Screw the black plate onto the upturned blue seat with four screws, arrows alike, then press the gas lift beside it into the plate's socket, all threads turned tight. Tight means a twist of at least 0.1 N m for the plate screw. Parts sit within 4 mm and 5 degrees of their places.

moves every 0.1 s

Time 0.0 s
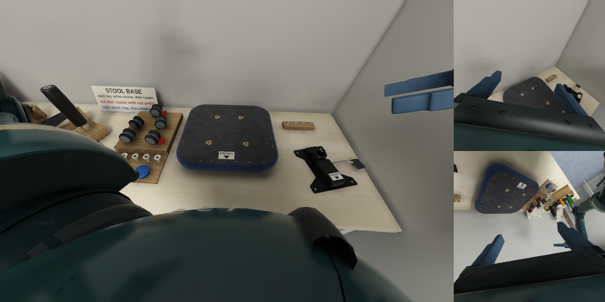C550 R560533302426553542439476424110e615565238 L453500357562540568572507431110e386543305 E527550

hold
B500502503
B501507512
B503514523
B504521535
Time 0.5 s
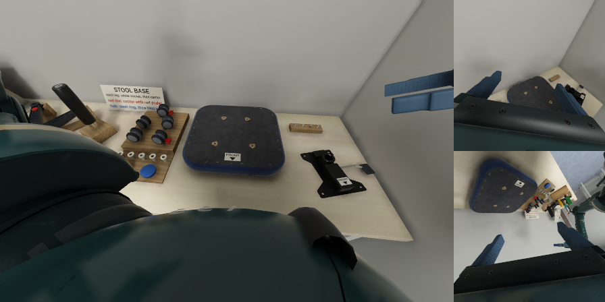C550 R560533302426553542439476424110e616565236 L453499357562540568572507431110e388543306 E527550

B505526544
B505531551
B506534556
B506535558
B506534558
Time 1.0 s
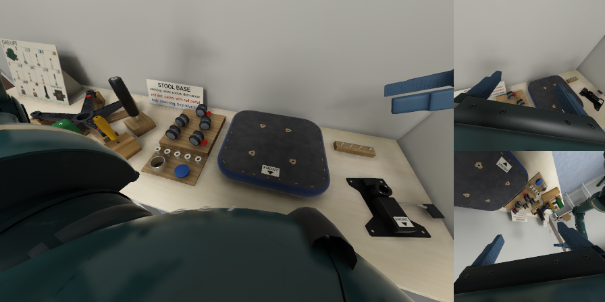C550 R560533302426553542439476424110e617565235 L453500357562540568572507431110e389543306 E527550

B505533555
B505530550
B504525542
B503519532
B502512521
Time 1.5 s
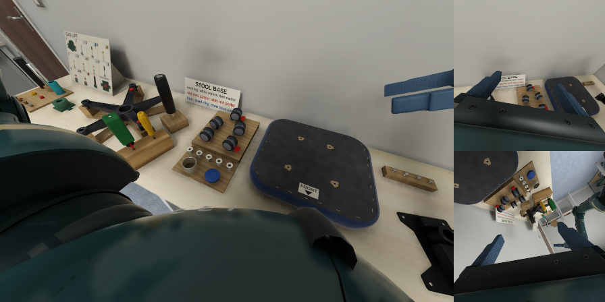C550 R560533302426553542439476424110e616565237 L453500357562540568572507431110e387543305 E527550

hold
hold
hold
hold
hold
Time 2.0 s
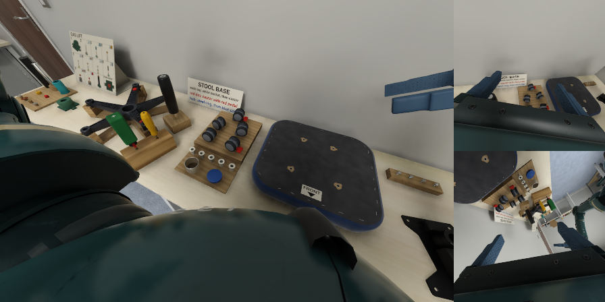C550 R560532302426553542439476424110e615565238 L453500357562540568572507431110e386543305 E527550

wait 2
E494500
E474498
E443496
E408494
E379492
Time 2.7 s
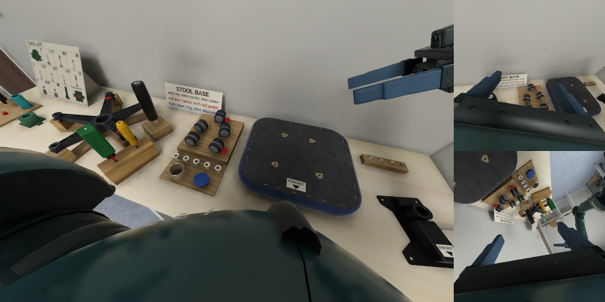C550 R545533313420553528455476414110e611565260 L430500346548540578583507445110e374544283 E516549

E361491
E357491
E366492
E388493
E421495
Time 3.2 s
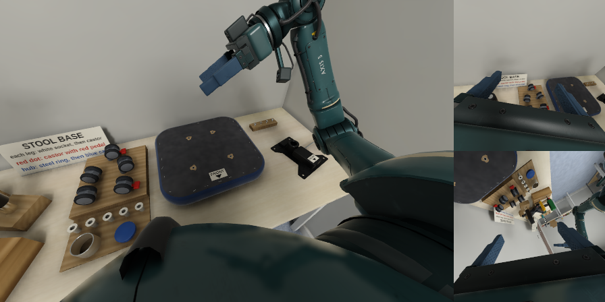C547 R478534323421553469522476405110e562566326 L369501274485540590599507513110e368545189 E475547

hold
hold
hold
hold
hold
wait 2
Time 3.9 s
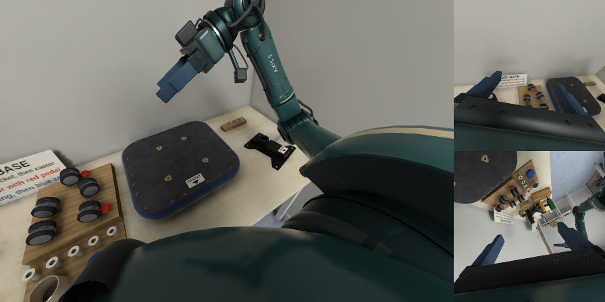C546 R464534319427553457536476410110e546566335 L363501254472540587596507528110e375545169 E466546

Re506496501
Re518487503
R500499500e527479504
Re529474504
Re528475502
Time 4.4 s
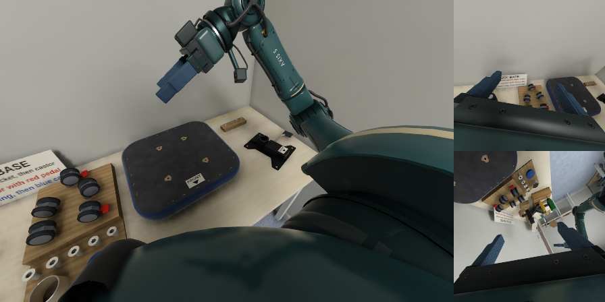C546 R464534319427553457536476410110e556559337 L363501254472540587596507528110e375545169 E466546

Re526476500
Re523475499
Re521475498
Re516478498
hold
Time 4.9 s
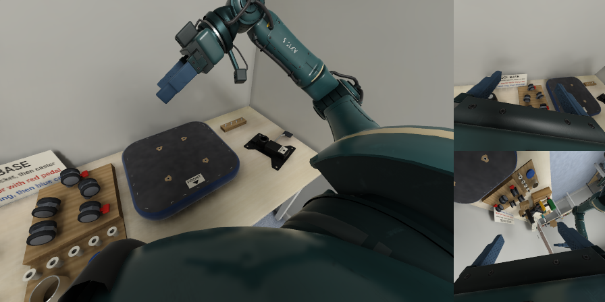C546 R464535319427553457536476410110e567546336 L363501254472540587596507528110e375545170 E466546

hold
hold
hold
R510508505500502497470
R521517511500505494500
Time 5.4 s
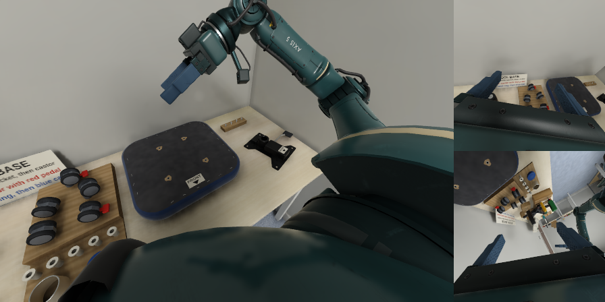C546 R466537321428555458533475409102e569545335 L363501254472540587596507528110e375545170 E466546

R531526516501508491500
R536531519501509489500
R539533521501510489500
R540534521501511489500
R540534521501511489500
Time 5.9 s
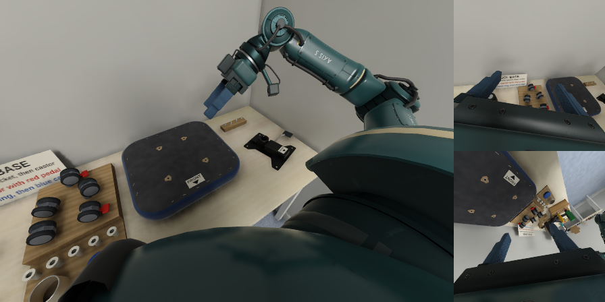C546 R486553331433569472511472405080e587544325 L363501254472540587596507528110e375545170 E466546

R540534521501511488500
R540534521501511489500
R540533521501511489500
R540533522502512490500
R540533522502513490500
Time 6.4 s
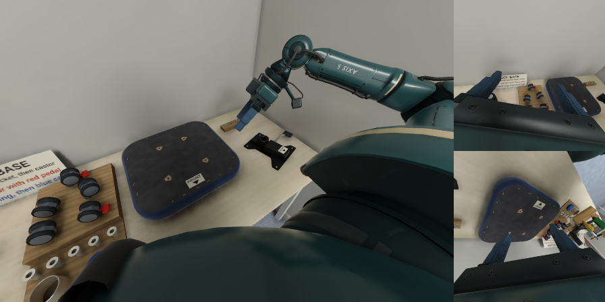C546 R507571342443581487486475404080e602539312 L363501254472540587596507528110e375545170 E466546

R540533522503512490500
R540533521503512491500
R540532521503513491500e512490482
R541532521503513492500
R541532522503513492500
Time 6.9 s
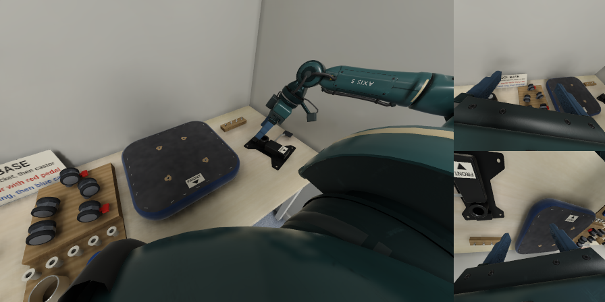C546 R529588353455589503461484409080e609532302 L363501254472540587596507528110e375545169 E466546

R541533522503513492500
R540532522504513492500
R540531521505514493500
R538529519504513494500
R534525517504511494500
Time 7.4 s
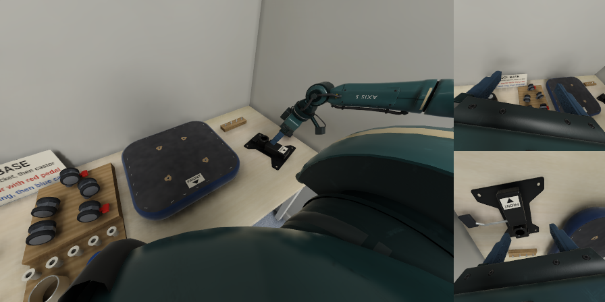C546 R549605364469594518439495421080e610528298 L363501254472540587596507528110e375545169 E466546

R525519513503508496500
R516512509502505497500
R508506504
hold
R500500500500501500500
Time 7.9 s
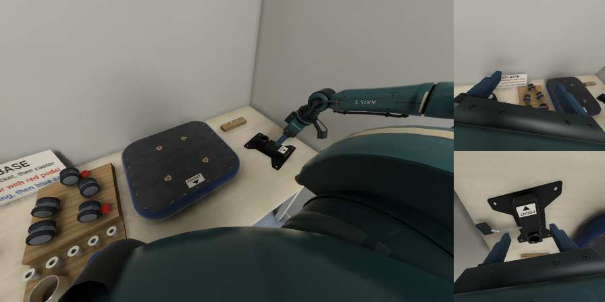C546 R555609367474594522434500425080e610528298 L363501254472540587596507528110e375545169 E466546

hold
hold
R498511501
R496522502
R494528503
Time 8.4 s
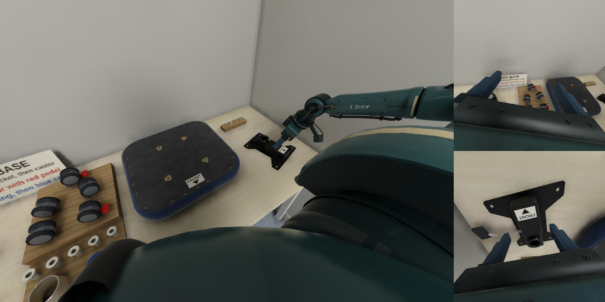C546 R554615368474594522434500425080e609530300 L363501254472540587596507528110e375545169 E466546

R494526504500500501496
R494525504
R494523505
R495520505
R496515504
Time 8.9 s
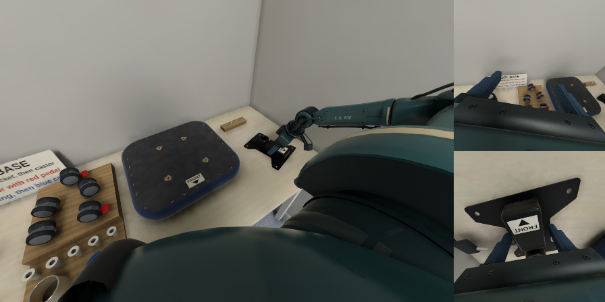C546 R551627370473594522434499425076e606536306 L363501254472540587596507528110e375545169 E466546

R498508502
R499502500500500500497
hold
R500499500500500500469
hold
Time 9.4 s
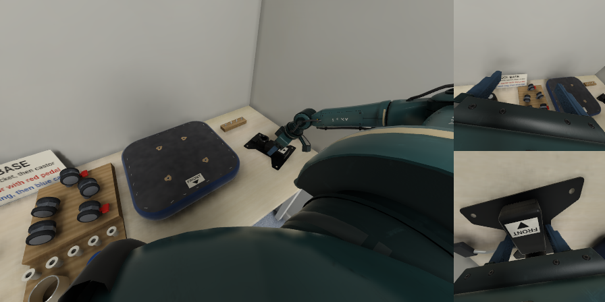C546 R551628370473594522434499425060e605538307 L363501254472540587596507528110e375545169 E466546

hold
hold
R500500500
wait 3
R500490500
R500481500
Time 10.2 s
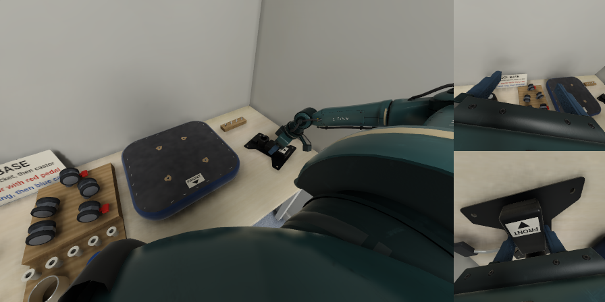C547 R551627370474594521434499425054e605537307 L363501254472540587596507528110e375545169 E466546

R499475501
R500476500
R500484500
hold
hold
hold
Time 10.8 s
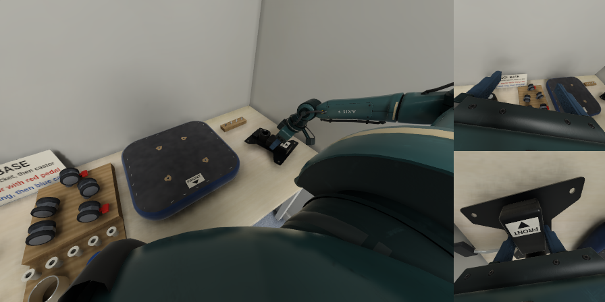C547 R551620370474594521434499425054e607534305 L363501254472540587596507528110e375545169 E466546

R500497500
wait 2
R490490498501501500500
R479483496501502500500
R467476494501503501500
R460474492501504501500
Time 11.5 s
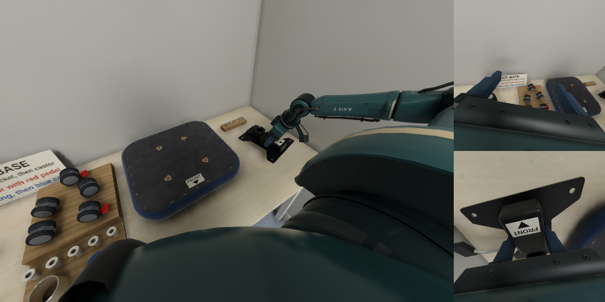C547 R541613368475594523431499428054e606535306 L363501254472540587596507528110e375545169 E466546

R455474491501504500500
R454477491501503500500
R452482491500504501500
R451487491500504501500e477519525
R450492491501504501500
